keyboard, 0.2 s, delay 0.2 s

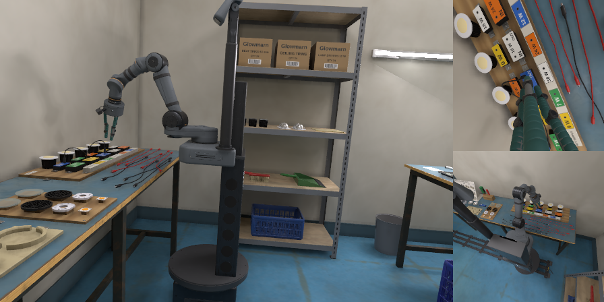R -614 227 1688, -21 93 28, 96 15 23, 24. Base. Camera 1124, 1 16 99, 100 -6 0

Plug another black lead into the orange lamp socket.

> d14 r13 w6 k4 q10 l5
